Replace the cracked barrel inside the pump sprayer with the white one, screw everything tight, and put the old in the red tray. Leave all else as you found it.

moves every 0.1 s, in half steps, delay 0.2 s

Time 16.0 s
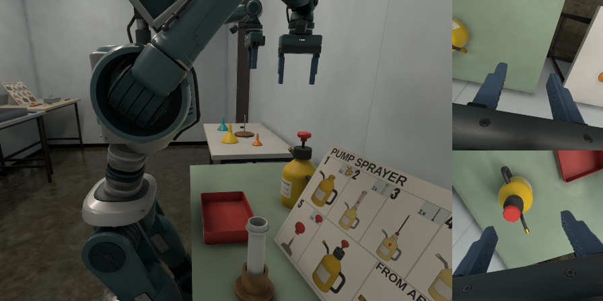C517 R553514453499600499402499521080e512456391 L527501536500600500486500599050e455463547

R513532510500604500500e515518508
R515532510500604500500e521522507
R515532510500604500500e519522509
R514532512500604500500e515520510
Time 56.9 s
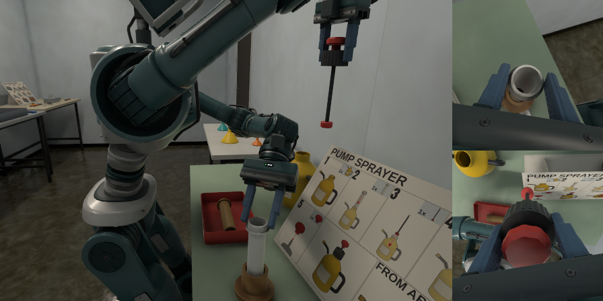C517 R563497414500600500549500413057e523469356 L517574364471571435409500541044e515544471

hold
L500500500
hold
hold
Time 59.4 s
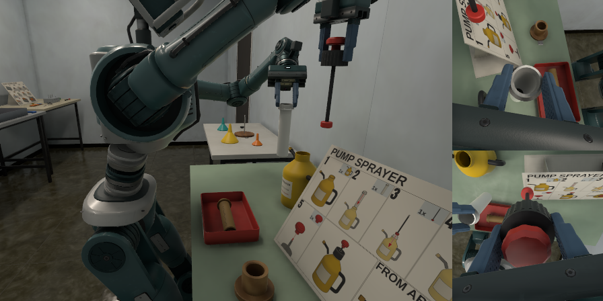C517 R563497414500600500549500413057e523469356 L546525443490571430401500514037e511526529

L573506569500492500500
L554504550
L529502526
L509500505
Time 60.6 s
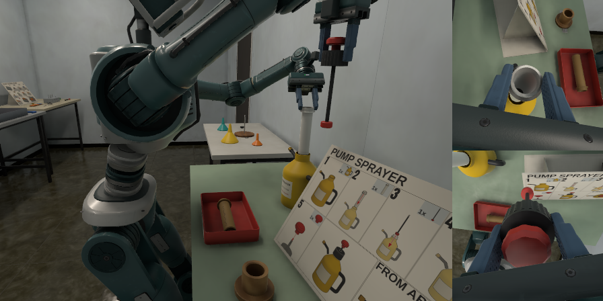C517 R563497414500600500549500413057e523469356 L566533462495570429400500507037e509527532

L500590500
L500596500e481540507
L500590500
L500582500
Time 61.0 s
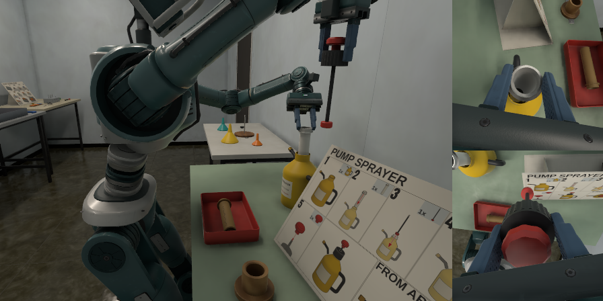C517 R563497414500600500549500413057e523469356 L566552462495570429400500507037e505536533

L500560500
L500534500
L500514500
hold
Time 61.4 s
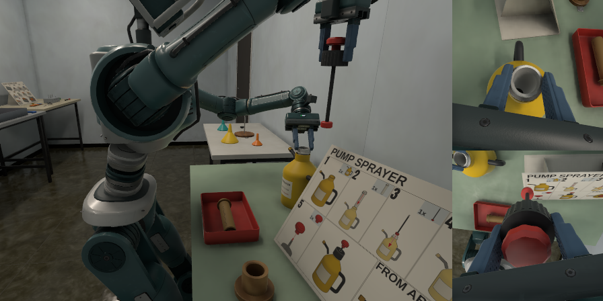C517 R563497414500600500549500413057e523469356 L566565462495570429400500507037e503542533

hold
L500500500
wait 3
L500500500500500500514
hold
hold
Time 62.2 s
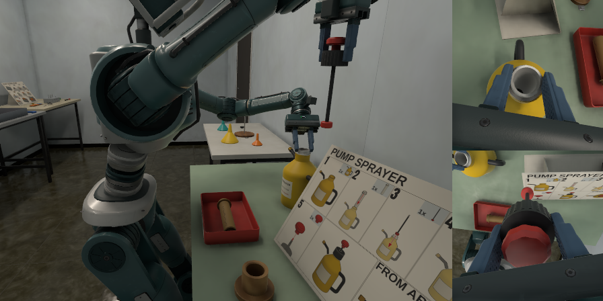C517 R563497414500600500549500413057e523469356 L566565462495570429400500507037e503542533

hold
L500498500
R499502520 L500480500
R500506544 L500458502
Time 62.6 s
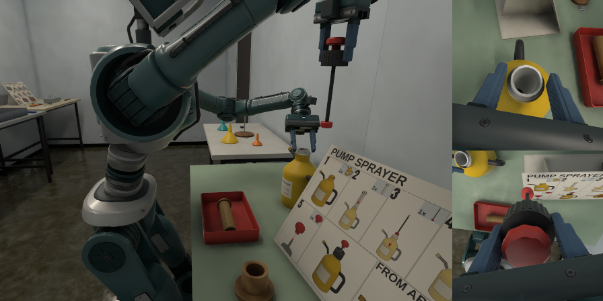C517 R563497414500600500549500413057e523469356 L566565462495570429400500507051e503542533

R503508569 L496462526492494501500
R504510585 L492480557482488500500
R503510595 L489504581476486499500
R503512597 L489520591472484500500
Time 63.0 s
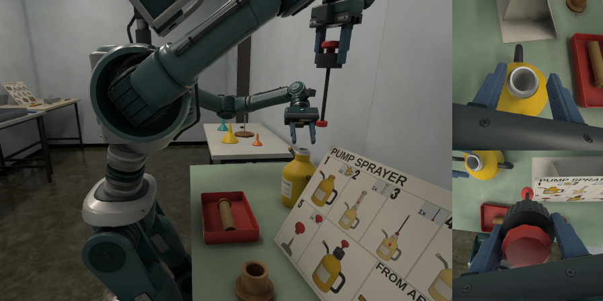C517 R563499427500600500549500413057e525469368 L565558468498566425400501503051e499541538

R505514594 L489530595470484500500
R506518590 L489530593472486500500
R504524573e494510574 L492524576478490501500
R502528555 L492520557486492500500
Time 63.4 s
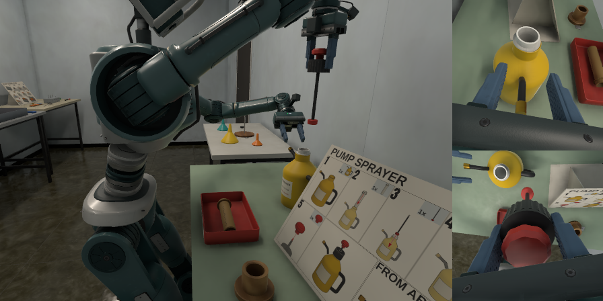C517 R564501446500600499549500413057e526470383 L562562486507550414400501492051e488546545

R501532535 L496510532494496499500
R501536524
R503538521 L500500500
R501538518
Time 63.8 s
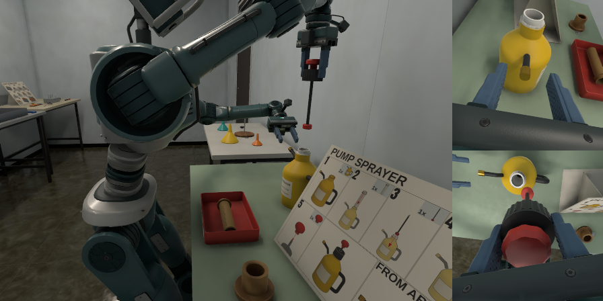C517 R564508457500600500549500413057e525473395 L561566497512542410401500487051e480549549

R500540518
R500540518
R502538516
R502534514
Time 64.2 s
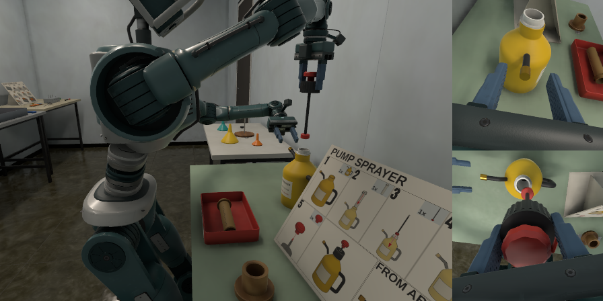C517 R564518462500600500549500413057e527478398 L561566497512542410401500487051e480549549

R501522510
R499508504
hold
hold
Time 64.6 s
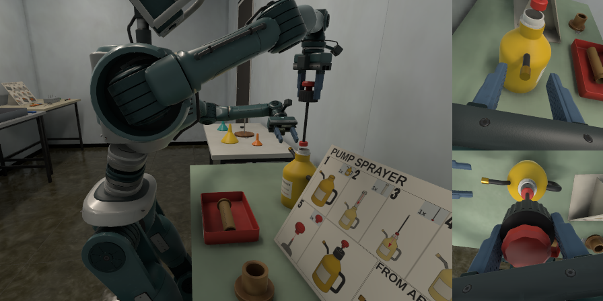C517 R565523464500600500549500413057e528481399 L561566497512542410401500487051e480549549

R504504501498500502500 L502514482500500500482
R506508501 L505526466
R504518503 L506528460
R502524500 L505524462
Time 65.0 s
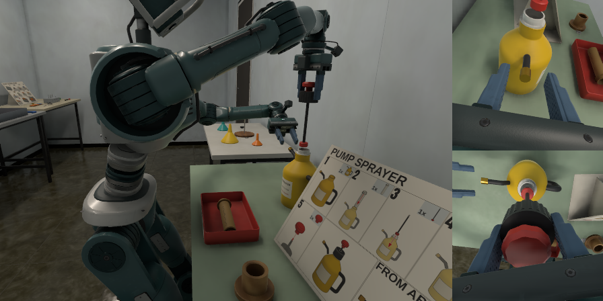C517 R565524464499600499549499413057e528481400 L562569493512542410401500487035e481550547

R500528498 L505520464e507508491
R500534500 L504518470e505506493
R500550500 L502510482e503504494
R500566500 L499504494500500500475
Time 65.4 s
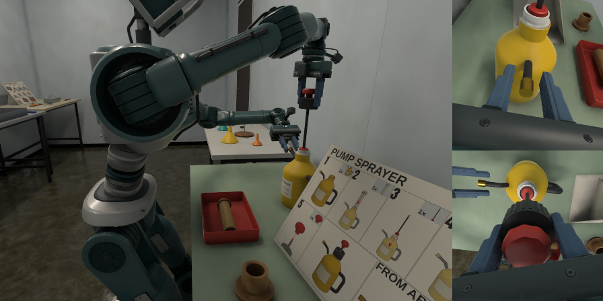C517 R565530464499600499549499413057e530484399 L563573485511543410401500487033e482553545

R498574500
R498578500
R498576500e511528495
R498576500e508526497
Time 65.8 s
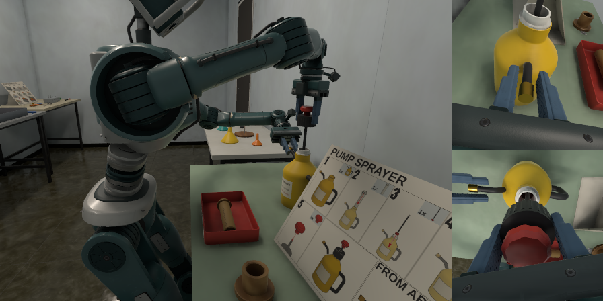C517 R565546464499600499550499413057e533491396 L563574485512543410401500487016e482553545

R500566500
R500554500
R500530500
hold
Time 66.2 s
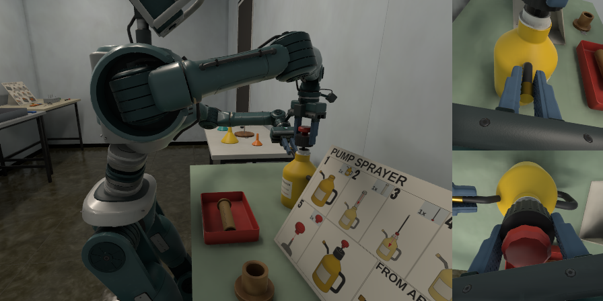C517 R565561464499600499550499413057e535496396 L563574485511543410401500487016e482553545

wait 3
R498502502
R498506502
R500510502
R500512500
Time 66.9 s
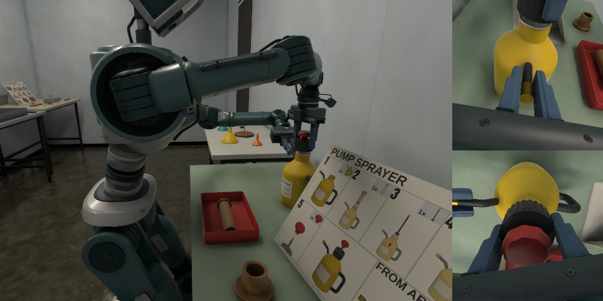C517 R565563464499600499550500413057e535497396 L563574485511543410401500487016e482553545

R500510500500502500500
R500508500
R500508500
R498508500
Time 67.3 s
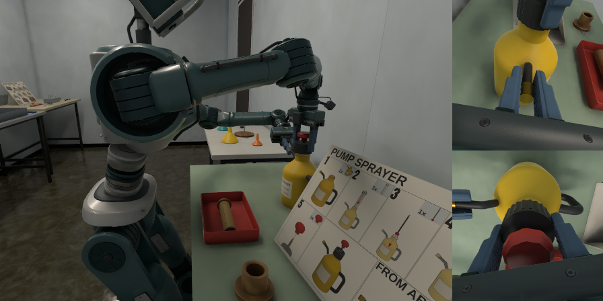C517 R565565464499600499549500413057e535498396 L563574485511543410401500487016e482553545

hold
hold
hold
R498502500
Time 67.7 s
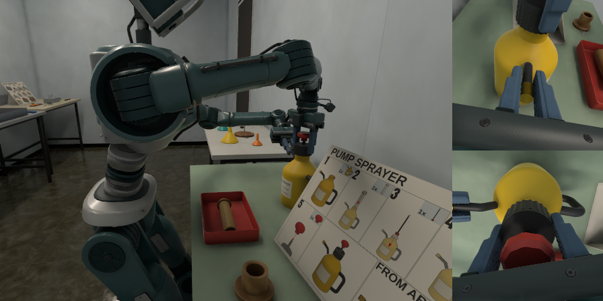C517 R565566464500600499549500413057e535499396 L563574485511543410401500487016e482553545

R498504500
R500500500 L500500500
hold
hold
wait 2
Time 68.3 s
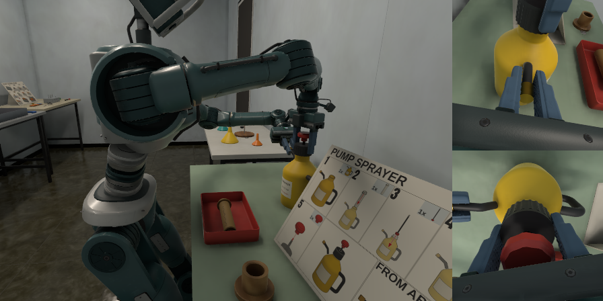C517 R565566464499600499549500413057e535499396 L562574485511543410401500487016e482553545

hold
R498500500498524500500
R498500500498552500500
R500500500498582500500
R500500500498606500500
R500500500498616500500
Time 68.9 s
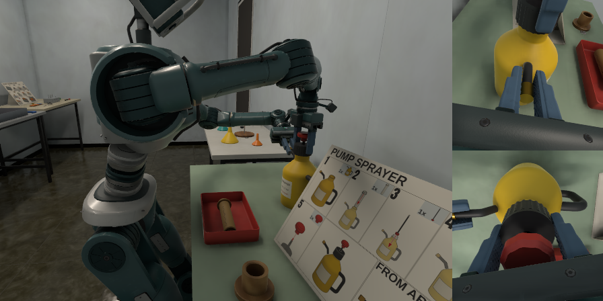C517 R564566464500600499524499403057e535498396 L562574485511543410401500488016e482553545

R498500500498614500500e493482507
R498500500498616500500
R498500500496618499500
R500500500496618499500
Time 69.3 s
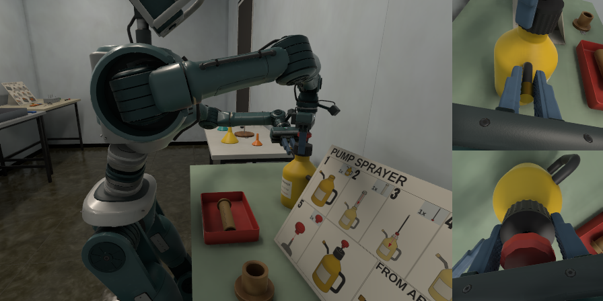C517 R564566464500600499442499418057e534495398 L562574485511543410401500488016e482553545

R498500500498618500500
R498500500498616500500e491482509
R498500500498616500500
R498500500498618500500
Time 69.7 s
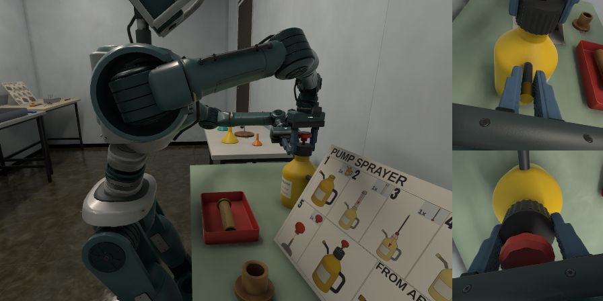C517 R564566464500600499400500494057e533492399 L562574485511542410401500488016e482553545

R498500500498618500500
R498500500498616502500e495496505
R500500502498618502500
R498500500498616500500e500502502
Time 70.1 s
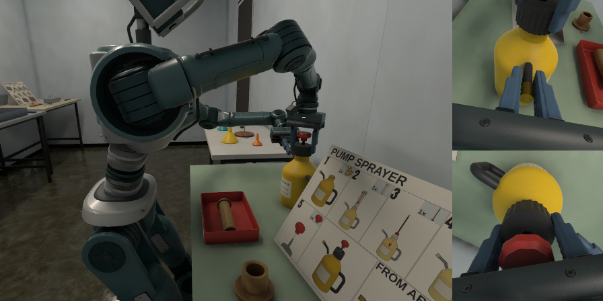C517 R564567464500600499433501574057e531489401 L562574485511543410401500488016e483553545

R498500502498618500500
R500500500498616500500e500504500
R500500502498618500500
R500500500498616500500e500504500
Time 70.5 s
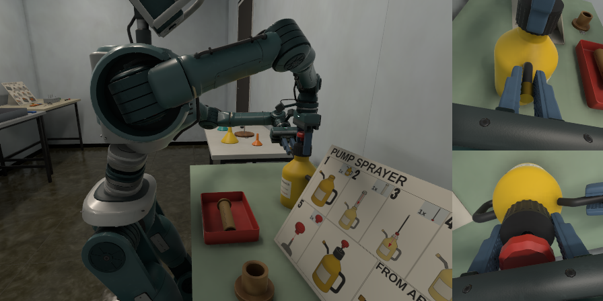C517 R565567464500600499515501599057e531489401 L562574485511543410401500488016e482553545

R498500500498618500500
R498500500500616500500e503504496
R498500502498614500500
R500500502498592500500
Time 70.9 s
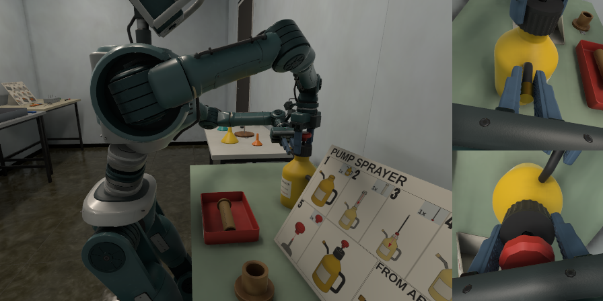C517 R565567464500600498579501561057e531489401 L562574485511543410401500488016e482553545

R500500502500566500500
R500500502500536500500
hold
hold
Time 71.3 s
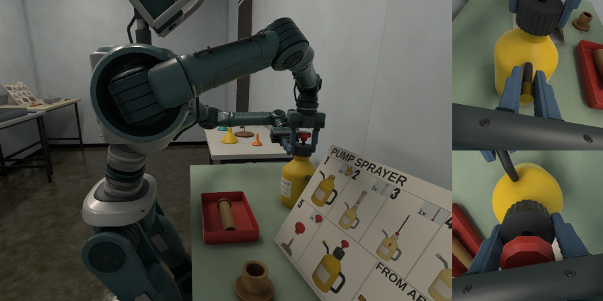C517 R564567464499600498600500493057e530488402 L562574485511543410401500488016e482553545

R500500500502500500510
hold
hold
R500500500
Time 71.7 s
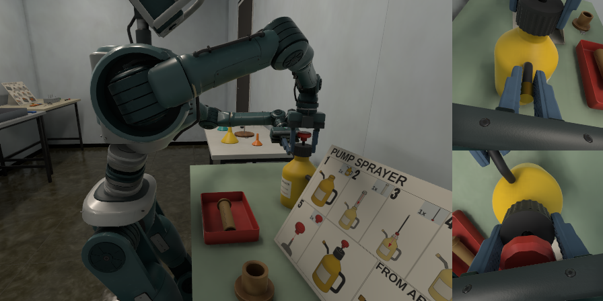C517 R564567464499600499599500490062e530488402 L562574485511543410401500488016e482553545

R500500500500492500500
R500500500500452500500
R500502498500408500500
R502500500500388500500
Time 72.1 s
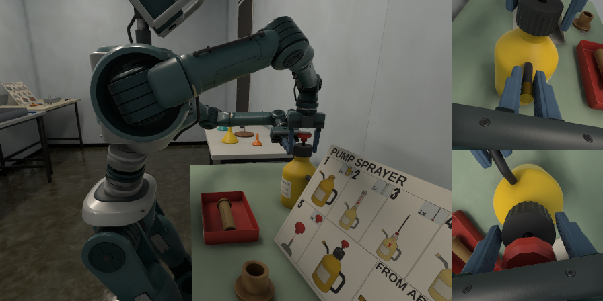C517 R564567464499600499600501497067e531489401 L562574485511543410401500488016e482553545

R502500500500386500500
R500500500500388500500
R500500500500386500500
R500502500500384500500
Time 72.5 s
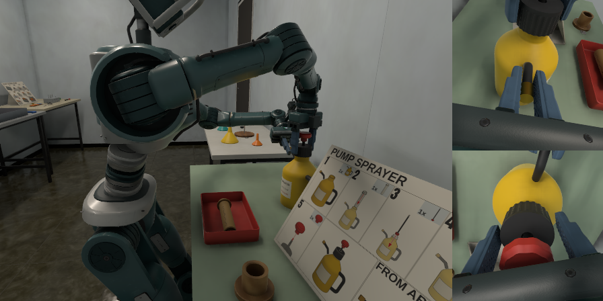C517 R565567464500600499570501572067e533492399 L562574485511543410401500488016e482553545

R500500498500384500500
R500500498500388502500
R500500500500388502500
R500502500500386500500
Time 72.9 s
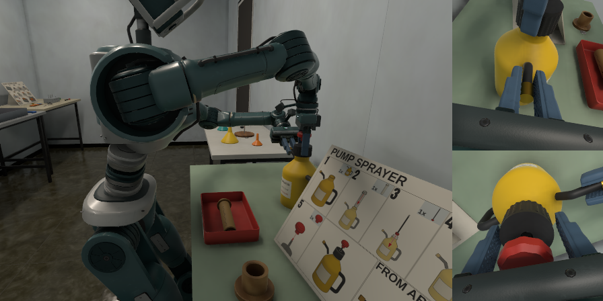C517 R564567464500600499500501600067e534495398 L562574485511543410401500488016e482553545

R500500500502386500500
R500500500500384500500e503506496
R500502500500386500500
R500500502500384502500
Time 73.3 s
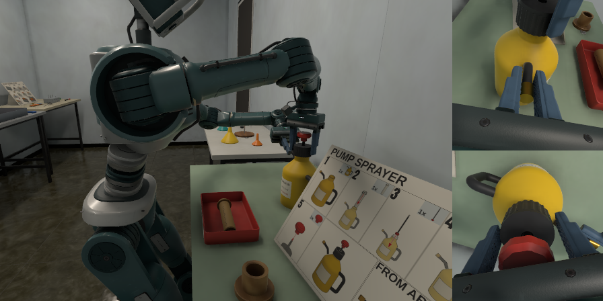C517 R564567464500600499417500556067e535498396 L562574485511543410401500487016e482553545

R502500500500388502500
R502500500500386500500
R500500498500386500500
R500500500500386500500
